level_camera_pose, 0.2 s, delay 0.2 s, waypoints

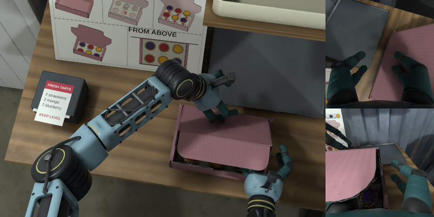R 232 1130 284, 21 28 94, 97 4 -22, 49, tips 18 -33 131, 19 32 131, -19 34 130, -19 -32 131. L 133 1120 412, 56 82 9, 16 0 -99, 60, tips 19 38 131, 19 -38 131, -19 -38 131, -19 37 131. Base. Camera 1255, -2 94 33, 100 2 0
R558782321521528594597504478049t500500500i500500500m500500500r500500500 L533780353556582509516500401060t500500500i500500500m500500500r500500500 B500500500

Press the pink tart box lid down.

R555780311520528594597504478050i500501500m500498501 L533780353556582509516500401061m500499500r500507500
